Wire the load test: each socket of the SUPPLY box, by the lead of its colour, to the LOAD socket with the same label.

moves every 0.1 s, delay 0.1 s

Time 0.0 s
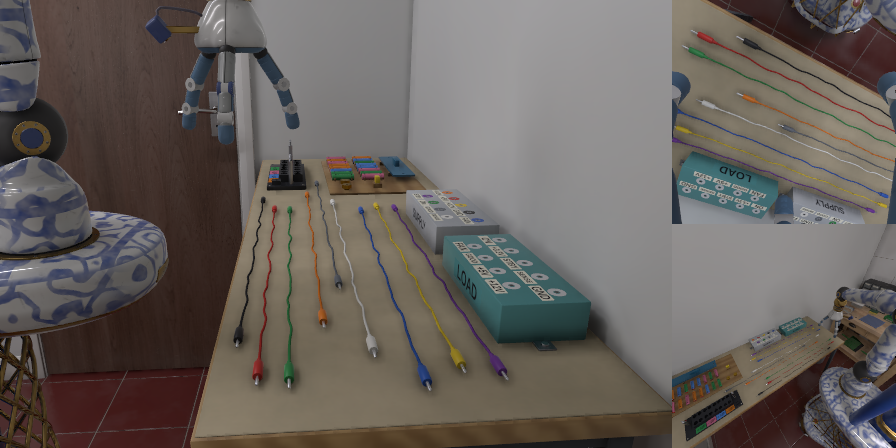C518 R467525430500600500497500600142t500418647i571541647m429541647e388447444

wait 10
B503503501
B512509504
B523517508
B532524512
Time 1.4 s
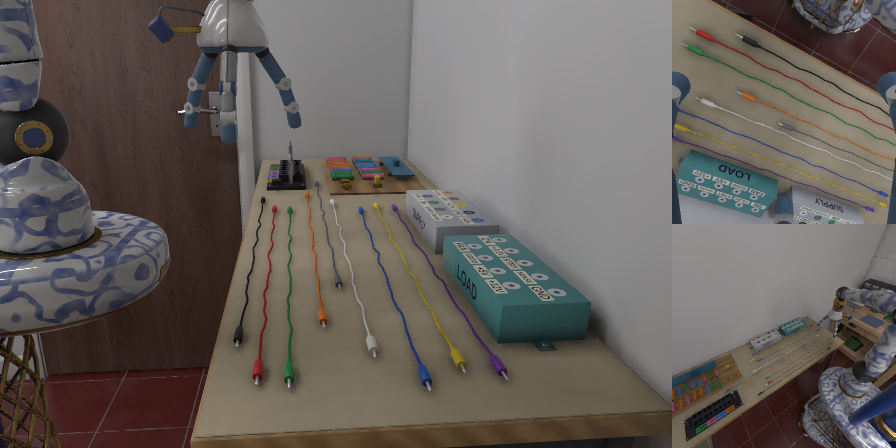C518 R468525431501600501496499600142t500418647i571541647m429541647e390447445

B535528513
B534527512
B529522510
B520515507
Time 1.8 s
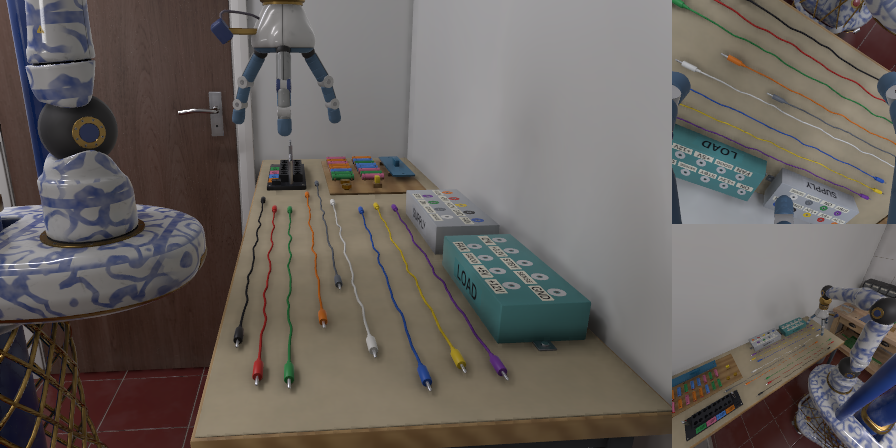C518 R484525447500600500493500600142t500418647i571541647m429541647e404447458

hold
hold
hold
hold
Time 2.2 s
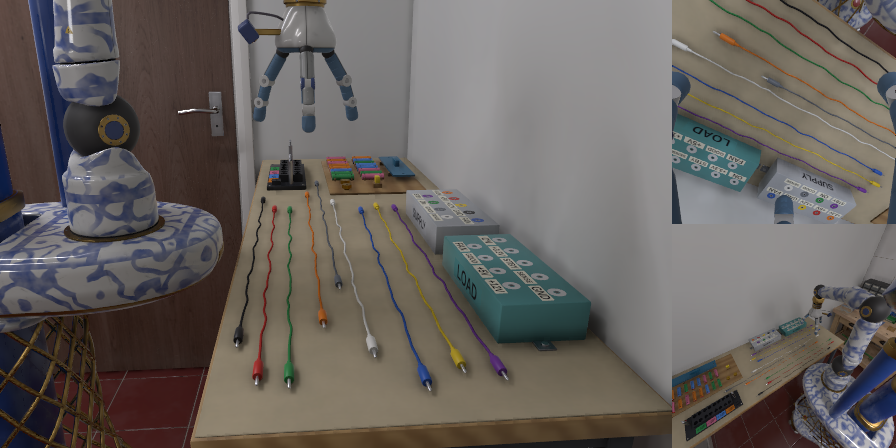C518 R488525452500600500492500600142t500418647i571541647m429541647e409447462

hold
hold
hold
hold
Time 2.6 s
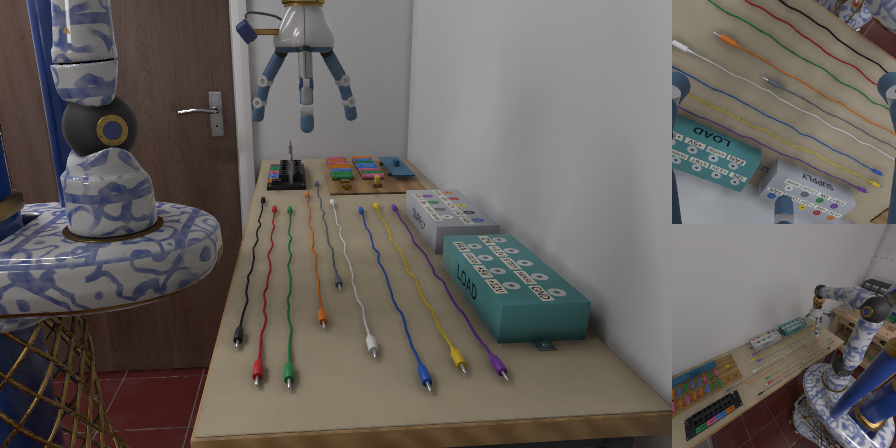C518 R488525452500600500492500600142t500418647i571541647m429541647e409447462

R500498500498500500500t500503500i498499500m502499500
R501496498496500500500t500508500i493496500m507496500
R504500494494500500500t500512500i490494500m510494500
R507505489493500500500t500510500i491495500m509495500
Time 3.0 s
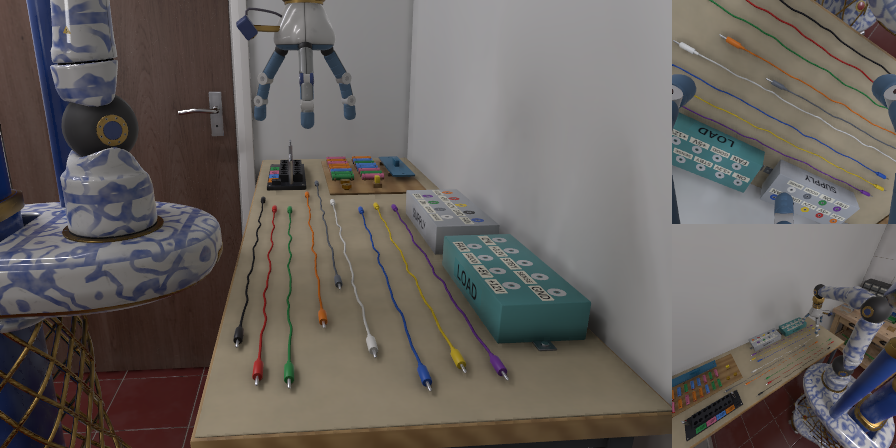C518 R489524451500600496492504600135t500424647i566538647m434538647e409447462

R508508486494500499500t500508500i491495500m509495500
R508510486495500499500t500506500i491495500m509495500
R508511486496500500500t500505500i491495500m509495500
R508510487496500500500t500506500i491495500m509495500
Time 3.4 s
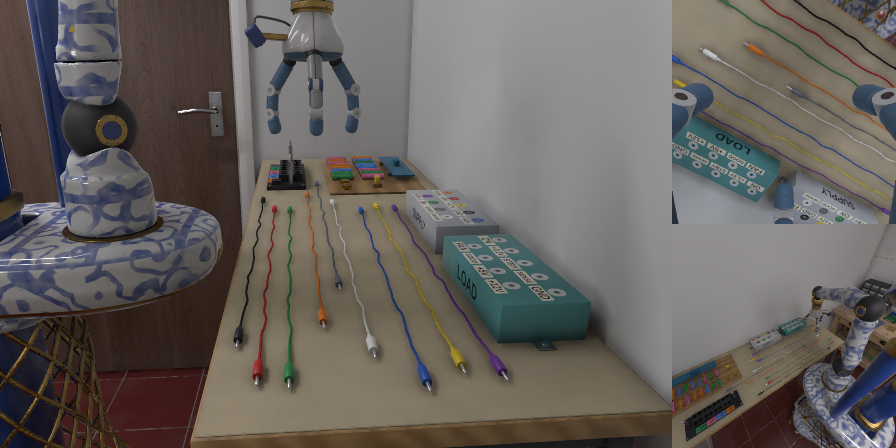C518 R492528445501599488492512599110t500435647i554531647m446531647e413447465

R508510487496500499500t500507500i491495500m509495500
R508511487496500499500t500507500i491495500m509495500
R508511487497500500500t500508500i490494499m510494499
R508510487497501500500t500508500i490494495m510494495
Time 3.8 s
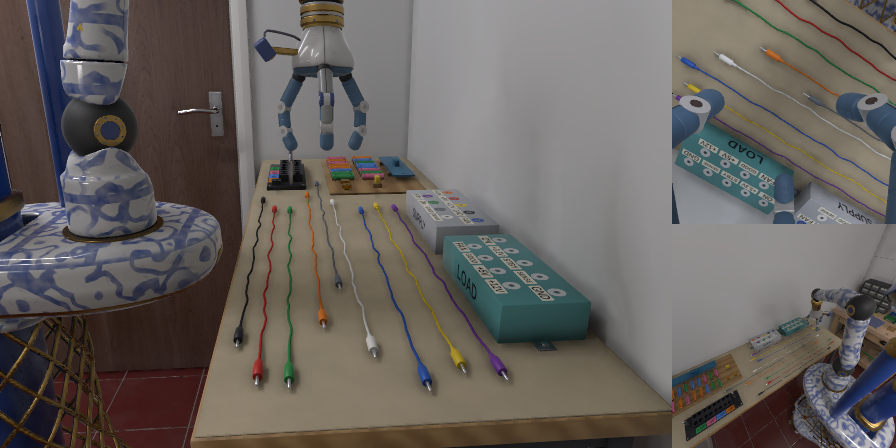C518 R496533440501599483492517598088t500444647i543525647m457525647e419448469

R508510487496500499500t500508500i490494491m510494491
R508511487496500499500t500508499i489494487m511494487
R508511487497500499500t500510494i490494490m510494490
R508510487497500500500t500512491i491495495m509495495
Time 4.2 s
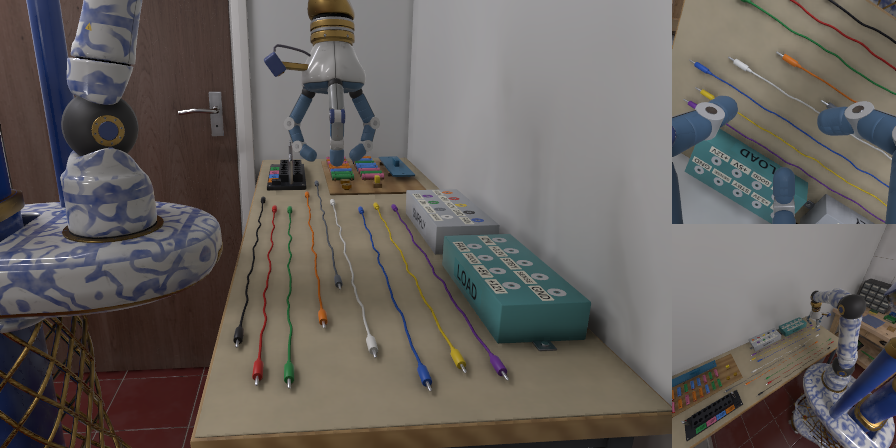C518 R499538434502598478492522597059t500454646i529517636m471517636e425450473

R507510486496500500500t500512488i492495499m508495499
R508511487496500499500t500512491i495497500m505497500
R508511487497500499500t500508495i497498500m503498500
R508510487497500499500t500506498
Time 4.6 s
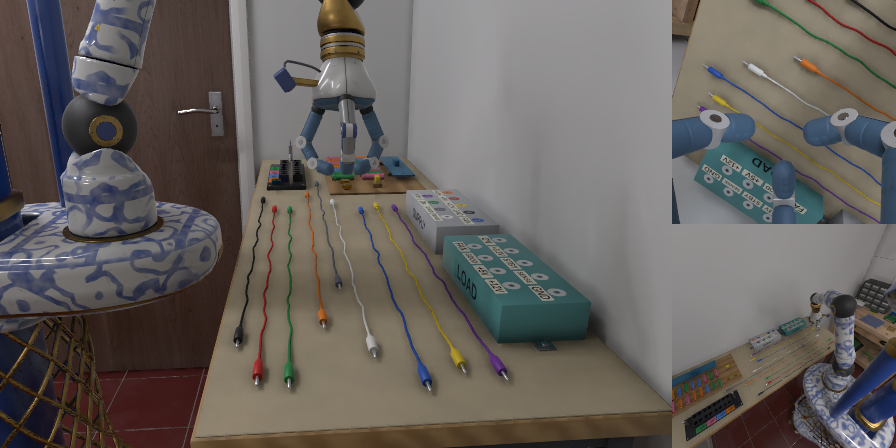C518 R503542428502596473492527596035t500470633i520512633m480512633e432452476

R508511487496500500500t500505500
R507511487496500500500t500505500
R508511487497500499500t500500499i495497498m505497498
R508510486497500499500t500502500i499500500m501500500
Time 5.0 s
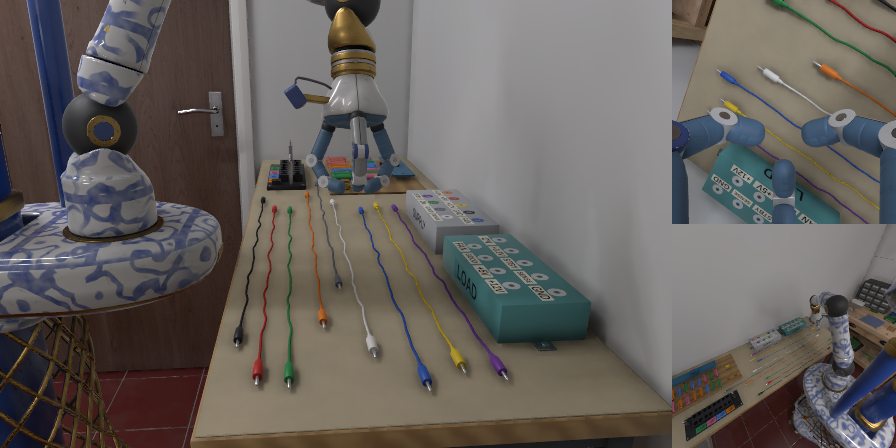C518 R506547422502595469493531595029t500477633i519511633m481511633e439455477

R508510487496500500500e516509505
R508511487496500500500e516509505
R508511487497500499500e515508502
R507511486497500499500i501500500m499500500
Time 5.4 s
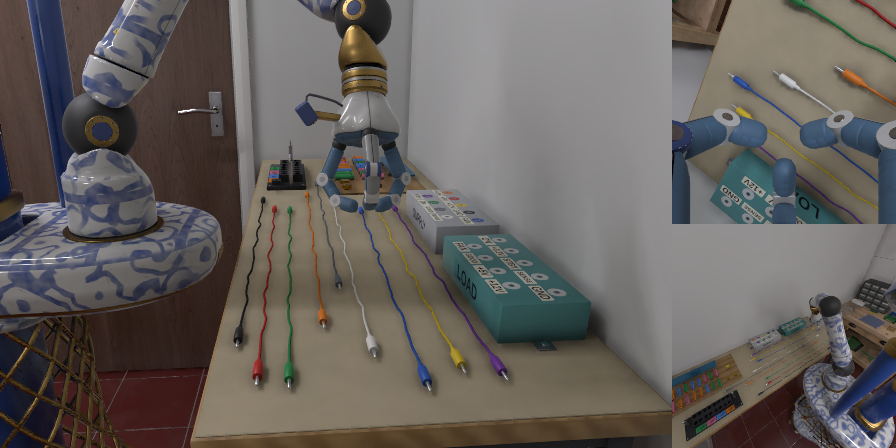C518 R510552416502593464493536593027t500478633i518511633m482511633e446458478

R507511487497500500500
R508510488497500500500
R508510487497500499500
R508511486496500499500
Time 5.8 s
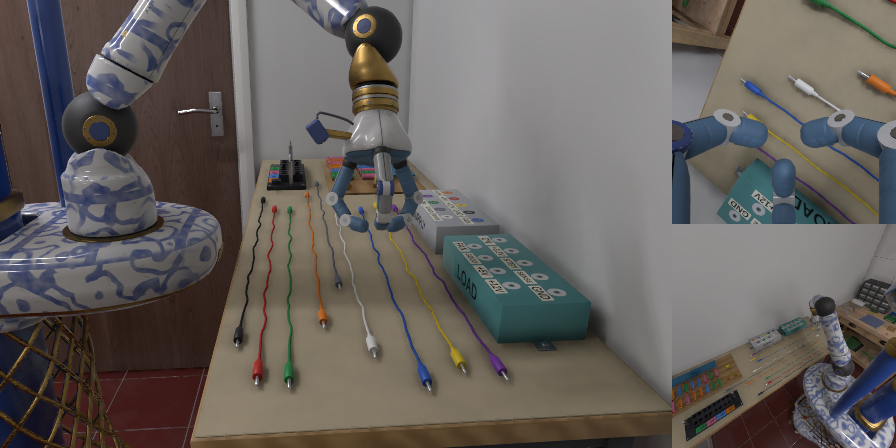C518 R514557410502592460493540591028t500478633i519511633m481511633e453462478

R508511486496500499500
R508511487497500500500
R507511487497500500500
R507511487497500499500
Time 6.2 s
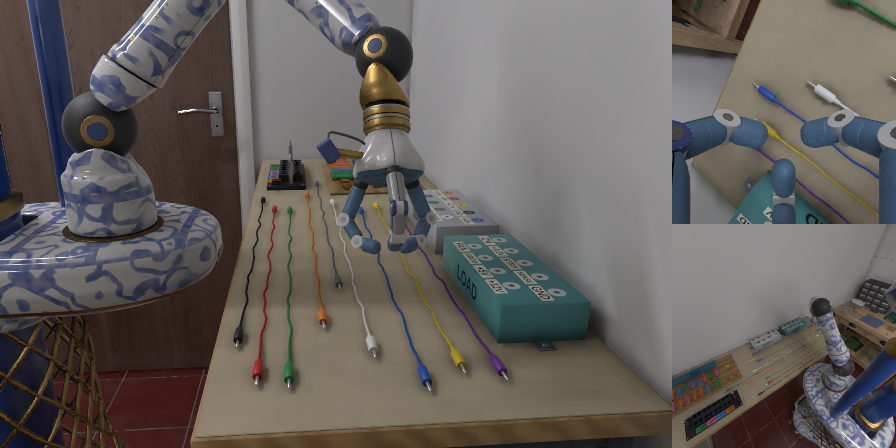C518 R517562404503590456493544589028t500478633i519511633m481511633e459467477

R507511488497500499500
R507512488496500500500
R507514489496500500500
R506515490497500499500
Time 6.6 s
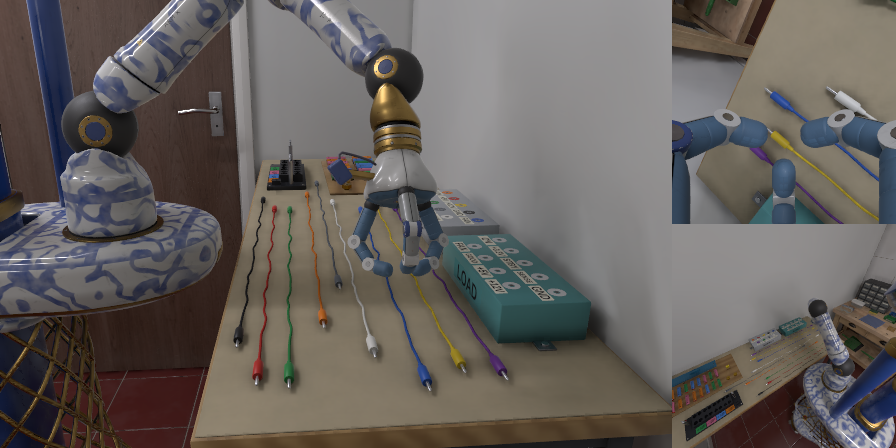C518 R520567399503587451494549587028t500478633i519511633m481511633e465472476

R505515491497499499500
R504516493
R503518495498500500500
R502518497498500500500
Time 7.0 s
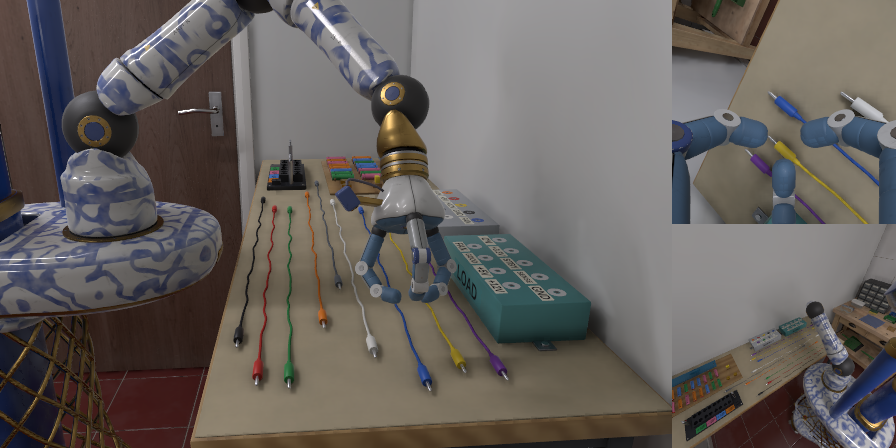C518 R523574395504586448494552585028t500478633i519511633m481511633e470477475

R501516499498500500500
R500513500e507511506
R500510500499500499500e505508505
R500507500
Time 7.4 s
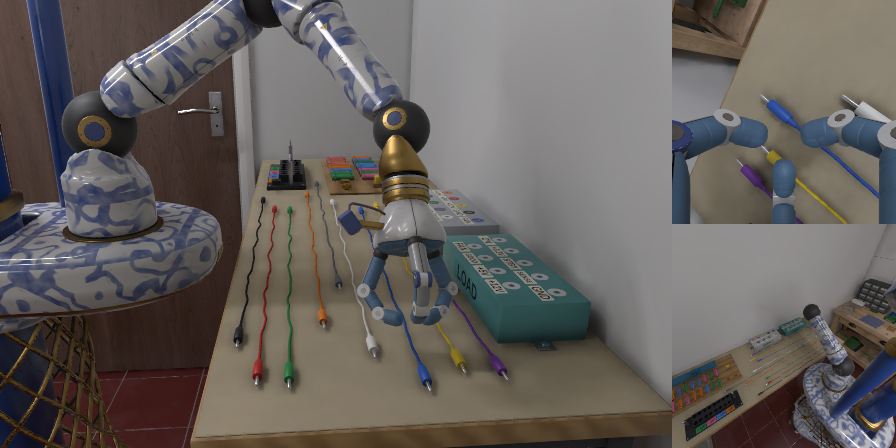C518 R523581395503584446494554584028t500478633i519511633m481511633e473482477

hold
hold
hold
R500500499
R500502498
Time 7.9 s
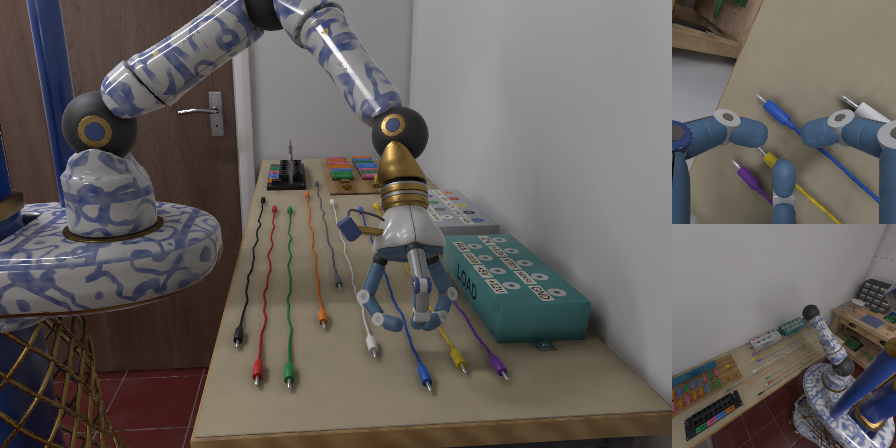C518 R523582395504584446494554584028t500478633i519511633m481511633e474483477

R500503497
R500504496
R501504496
R501503496
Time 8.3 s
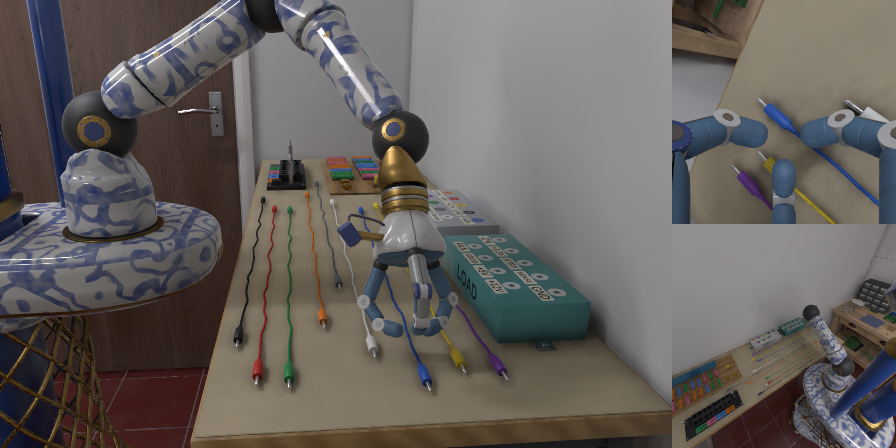C518 R523583393504584446494554584028t500478633i519511633m481511633e475484476

R501503496
R500503496
R500504496
R501503496
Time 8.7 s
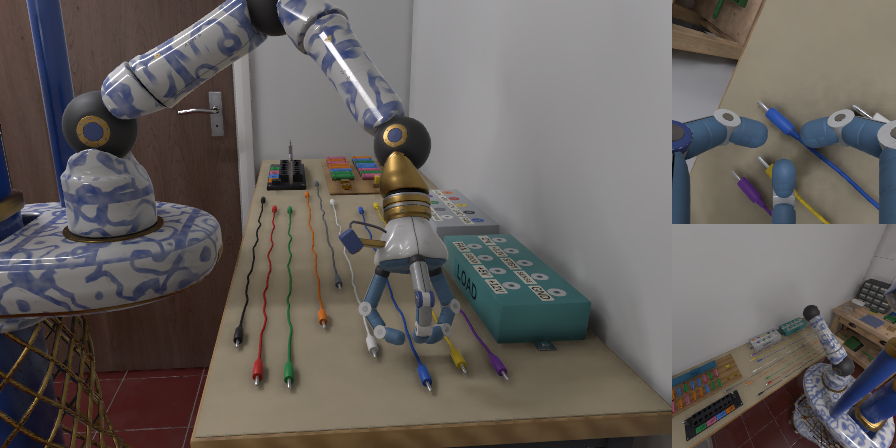C518 R523585392504584446494554584028t500478633i519511633m481511633e476485475

R501503496
R501503497
R501503497
R500504496
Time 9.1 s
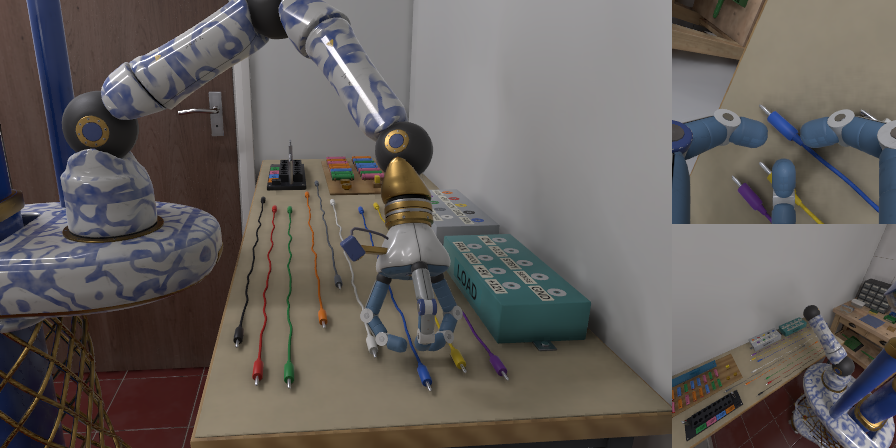C518 R524586390504584446494554584028t500478633i519511633m481511633e477486473

R500504496
R500503496
R501503497
R501504497
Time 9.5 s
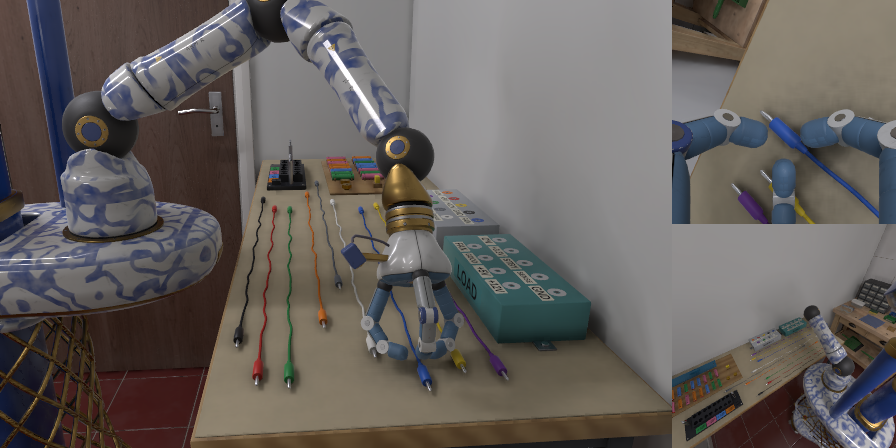C518 R524588388504584446494554584028t500478633i519511633m481511633e478488472

R501504497
R500504496
R500504497
R500504498
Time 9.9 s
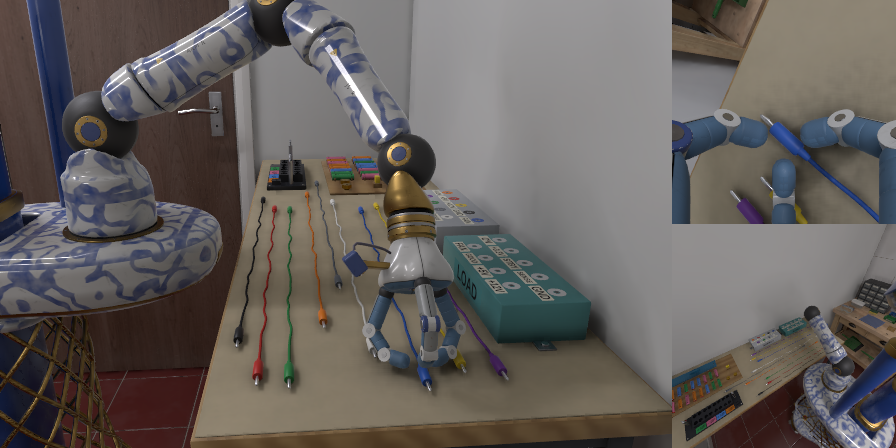C518 R524590387504584446494554584028t500478633i519511633m481511633e479489470

R500504499
R500505500
R500505500
R500504500
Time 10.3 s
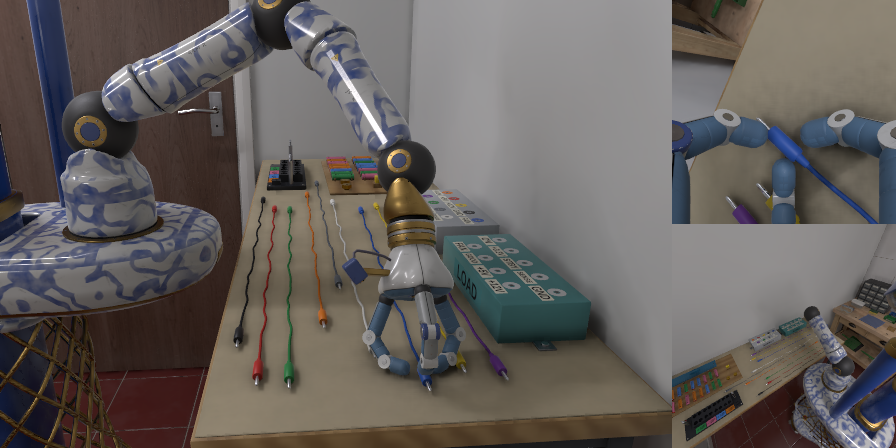C518 R525592387504584446494554584027t500478633i519511633m482510632e479490470

R500499500
Rm499502501
hold
hold
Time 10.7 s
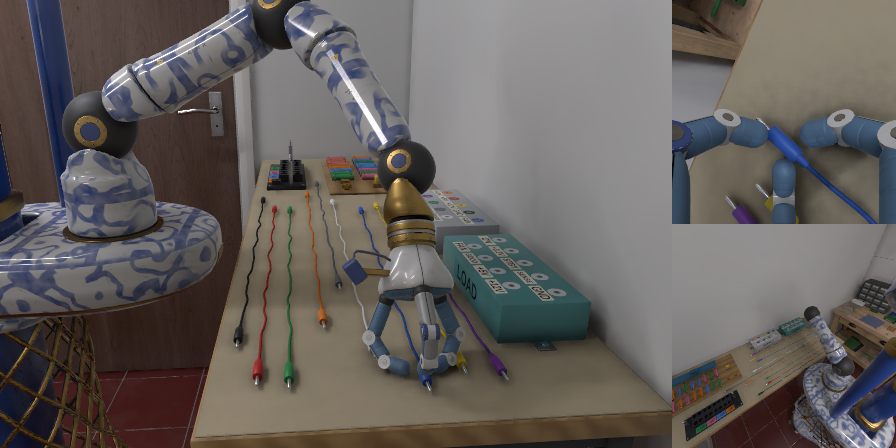C518 R525591387504584446494554584027t500478633i519511633m481511633e479490469

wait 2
R500503500m499500500
R500505500t500503500i498499500m502498500
R501505500t500505499i496498500m504498500
R503504500499501501500t500505500
